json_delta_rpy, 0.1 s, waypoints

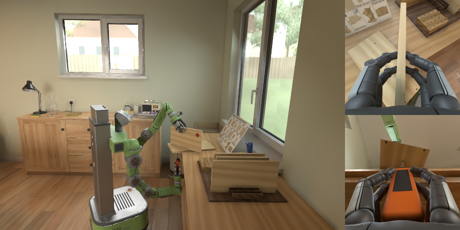R 482 -197 588, 0 3 100, -50 -87 3, 29, tips 19 -22 144, 18 23 145, -18 26 145, -18 -24 145. L 505 -245 901, 33 -61 -72, -88 -47 -1, 7, tips 19 10 145, 18 -14 145, -18 -14 145, -18 9 144. Base. Camera -367 -1579 1362, 49 85 -20, 87 -49 1

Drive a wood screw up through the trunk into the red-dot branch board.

{"right": {"position": {"x": 0.7, "y": -0.2, "z": 10.9}, "rotation": {"roll": 0.3, "pitch": 0.0, "yaw": 0.5}, "grip": 0.11, "thumb": {"thumb_x": -0.2, "thumb_y": 35.3, "thumb_z": -19.3}, "index": {"index_x": 0.0, "index_y": -48.9, "index_z": -31.3}, "middle": {"middle_x": 0.0, "middle_y": -51.2, "middle_z": -32.0}, "ring": {"ring_x": 0.0, "ring_y": 49.8, "ring_z": -30.9}}, "left": {"position": {"x": 5.2, "y": -3.9, "z": -20.8}, "rotation": {"roll": 1.2, "pitch": 1.1, "yaw": 0.3}, "grip": 0.00, "thumb": {"thumb_x": -0.6, "thumb_y": -34.4, "thumb_z": -24.5}, "index": {"index_x": 0.0, "index_y": 48.8, "index_z": -38.7}, "middle": {"middle_x": 0.0, "middle_y": 47.6, "middle_z": -36.5}, "ring": {"ring_x": 0.0, "ring_y": -44.9, "ring_z": -36.6}}, "base": {"forward": -0.1, "left": 0.6, "turn_left": 0.0}}
